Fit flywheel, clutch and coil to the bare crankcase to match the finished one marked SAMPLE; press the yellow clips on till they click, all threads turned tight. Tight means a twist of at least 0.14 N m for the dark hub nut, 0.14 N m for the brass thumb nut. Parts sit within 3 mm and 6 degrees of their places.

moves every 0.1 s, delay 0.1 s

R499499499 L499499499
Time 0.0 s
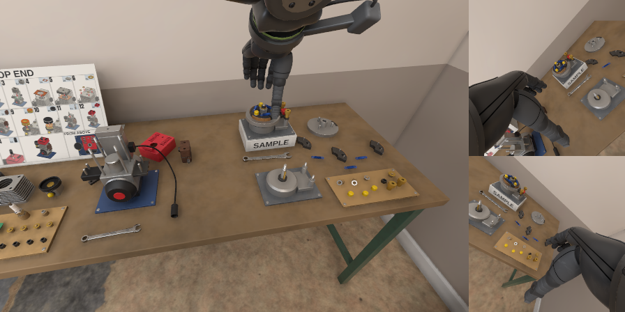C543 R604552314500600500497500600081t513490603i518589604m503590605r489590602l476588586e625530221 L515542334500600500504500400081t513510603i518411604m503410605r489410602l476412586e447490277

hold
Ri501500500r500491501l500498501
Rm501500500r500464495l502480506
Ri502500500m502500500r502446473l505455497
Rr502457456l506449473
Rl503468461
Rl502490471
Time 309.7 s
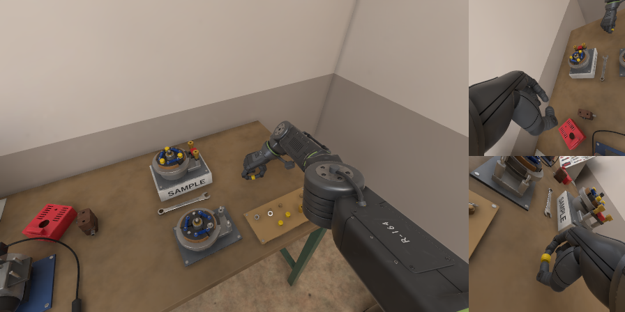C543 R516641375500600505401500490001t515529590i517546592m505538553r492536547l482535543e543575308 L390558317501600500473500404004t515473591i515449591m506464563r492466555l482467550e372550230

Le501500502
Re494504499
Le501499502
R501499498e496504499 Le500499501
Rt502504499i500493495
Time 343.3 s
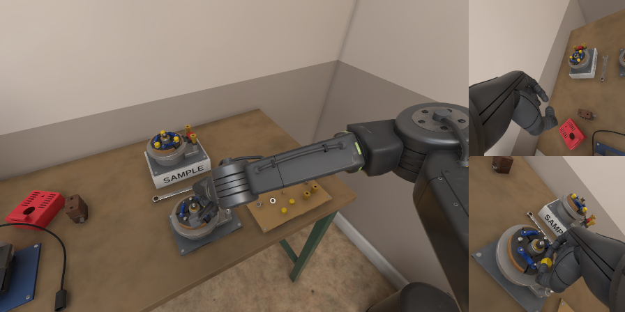C543 R484612325500600500440500580005t515525591i516549591m506537554r492536548l481535543e571549310 L390542317500600500473500404004t515473591i515449591m506464563r492466555l482467550e374532229

Rm500500502
R501499499500499500500
R501500500500497500500
R501501500500496500500
R502504500
R501505499
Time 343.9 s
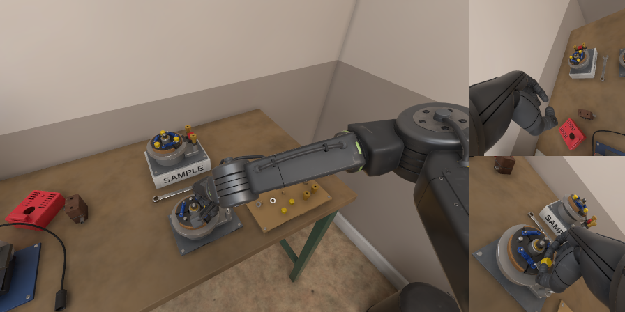C543 R484613326500600500437500578005t515526591i516549591m506537556r492535549l482534545e572549310 L390542317501600500473500404004t515473591i515449591m506464563r492466555l482467550e374532229

R501505499
R501504499
R501503499
R501502499
R501501499
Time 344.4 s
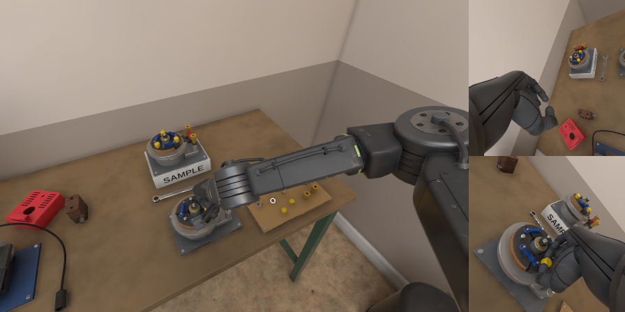C543 R484615326500600500437500577005t515526591i516549591m506537556r492535549l482534545e572550310 L390542317501600500473500404004t515473591i515449591m506464563r492466555l482467550e374532229

hold
hold
hold
R501500499t500504498i500496498
R501501499t501505498m500500499r500500499l500501499
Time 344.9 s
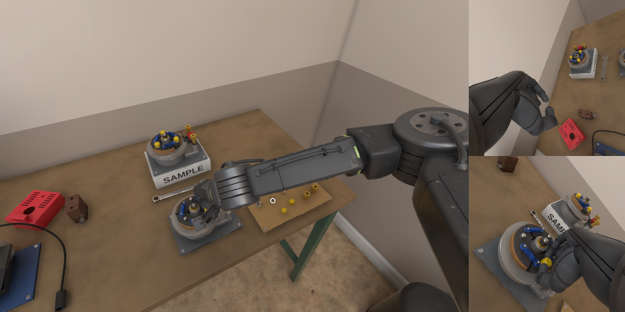C543 R484615326500600500437500577005t515526590i516549591m506537556r492535549l482534545e572550310 L390542317501600500473500404004t515473591i515449591m506464563r492466555l482467550e374532229

Rt501506498i501495498m500500498r500501499
R501502499r500501498
Ri501494497m500500498l500500499
R501503499t501507498i501493497
R501503499t501508497i501492496e500500500
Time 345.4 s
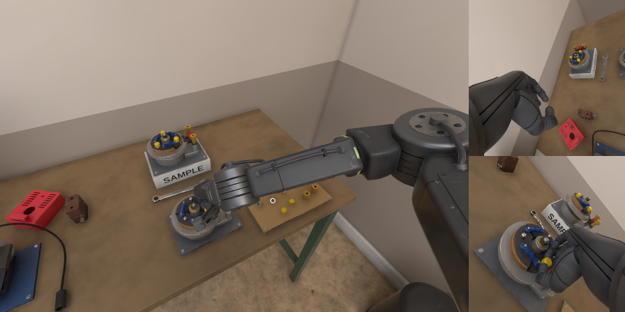C543 R484615326500600500437500577005t515526590i516549591m506537554r492536548l482535544e572551310 L390542317501600500473500404004t515473591i515449591m506464563r492466555l482467550e374532230

R501504499t501510496i502491495e499501501
R501505499t501511496i502490495e500501500
Rt501512495i502489494e499502501
R501505499
hold
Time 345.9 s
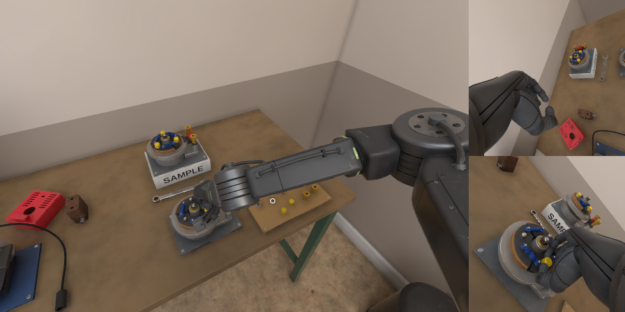C543 R484616326500600500437500577005t515526590i517549591m506537553r492536547l482535543e572551310 L390542317500600500473500404004t515473591i515449591m506464563r492466555l482467550e374532230

hold
hold
R501500500500500500500
hold
hold
R501500499
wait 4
R501499499
Rt502512494
hold
hold
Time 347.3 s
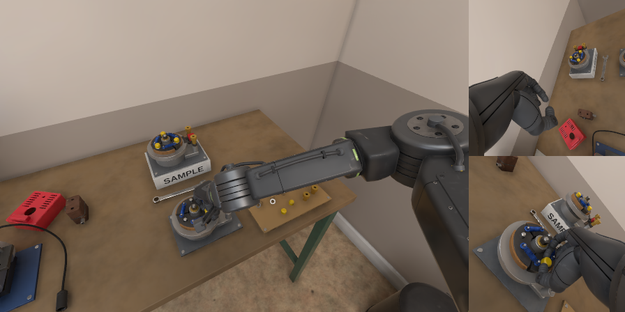C543 R484617326500600500437500578004t515526591i517549591m506537553r492536547l482535543e572551310 L390543317501600500473500404004t515473591i515449591m506464563r492466555l482467550e374533230

hold
Rt502507497i500494497
Rt500501500i500499500
Rt500499500i500501500
Rt500498500i500502500
Rt499497500i500503500
Rt499497500i500503500
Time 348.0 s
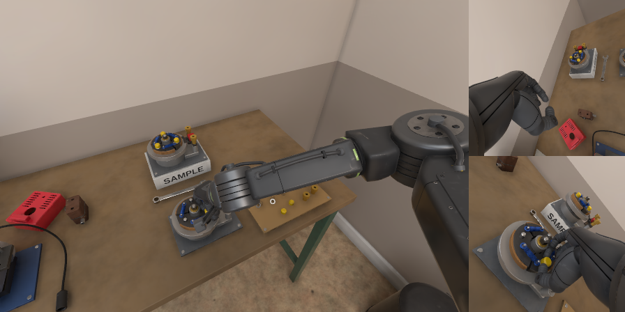C543 R484617326500600500437500578006t515525591i517549592m506537553r492536547l482535543e572551310 L390543317500600500473500404004t515473591i515449591m506464563r492466555l482467550e374533230

Rt499496500i499507500m500499503r500499502l500499502
Rt500499500i498507500m500499506r500499503l500499503
Rm500499507l500499502
Ri497503500m500500505r500499505l501499504
R501499500t500501500m500501504
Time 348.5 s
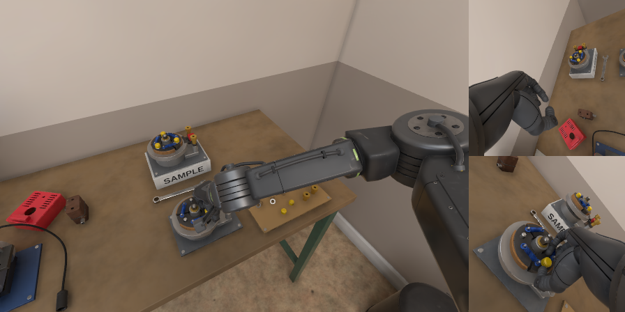C543 R484616326500600501437500577013t514521591i516557591m506536558r492535550l482534546e572551310 L390543317501600500473500404004t515473591i515449591m506464563r492466555l482467550e374533230

R501496500r500499504
R501490499i498501501l500500502
R501479499
R500471498i500499500r500500501
R500468498
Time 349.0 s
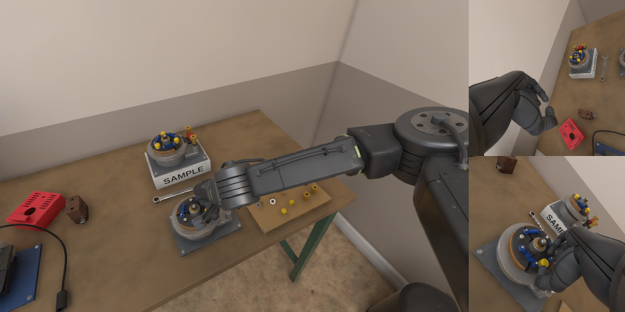C543 R484614326500600501437500577013t515522591i514559592m506537562r492534555l482533550e572549310 L390543317500600500473500404004t515473591i515449591m506464563r492466555l482467550e374533229

R501473498
R501483499499499500500i500499500
hold
hold
hold
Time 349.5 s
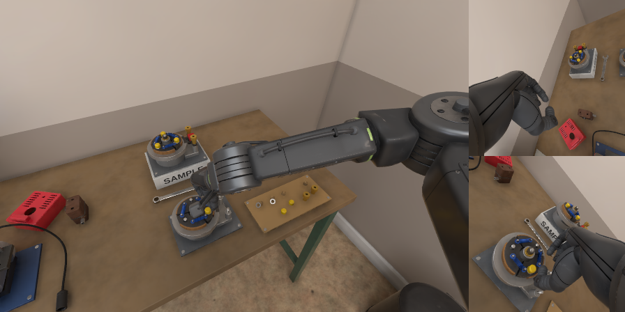C543 R484604326500600500436500577012t515522591i514557592m506537562r492534555l482533550e573544309 L390543317501600500473500404004t515473591i515449591m506464563r492466555l482467550e374533230

hold
R507499501503500498500t500499500i500501500e502495499
R515500504505499496500e505491497
R524505508509497492500e508492496
R531512511512496488500
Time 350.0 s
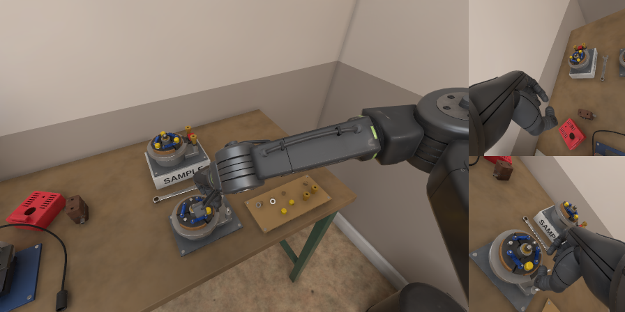C543 R488604327504600505435499576013t515521591i514558592m506537562r492534555l482533550e575542309 L390542317501600500473500404004t515473591i515449591m506464563r492466555l482467550e374532230

R538520513516494484500
R543525515519494482500
R545529515521493481500
R545529515521493482500
R540529513519494483500e507511499
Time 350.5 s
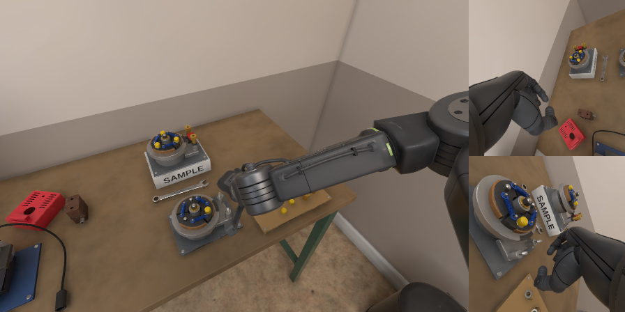C543 R503613334524593529429497570014t515521591i514558592m506537562r492534555l482533550e579543307 L390542317501600500473500404004t515473591i515449591m506464563r492466555l482467550e374532230

R534527511517495486500
R525525507514496489500
R517522504510497492500
R510514502506498495500
hold
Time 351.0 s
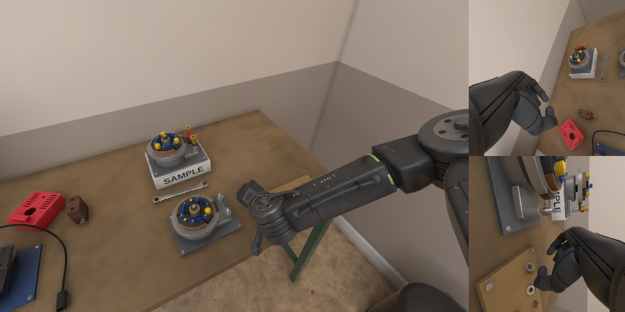C543 R515624339537579549424495564014t515521591i514558592m506537562r492534555l482533550e582549307 L390543317501600500473500404004t515473591i515449591m506464563r492466555l482467550e374533230

hold
R501500499
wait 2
R502504501502501499500
R504508503504501497500
R505513504505500496500
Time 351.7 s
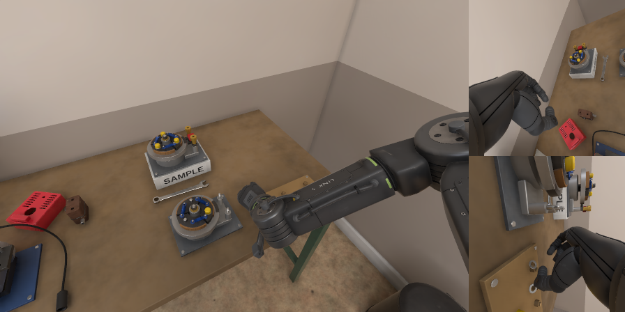C543 R516626339538577551423495564014t515521591i514558592m506537562r492534555l482533550e581552307 L390543317501600500473500404004t515473591i515449591m506464563r492466555l482467550e374533230

R505515504505500496500e492510503
R504514504
R504511503
hold
R502503500
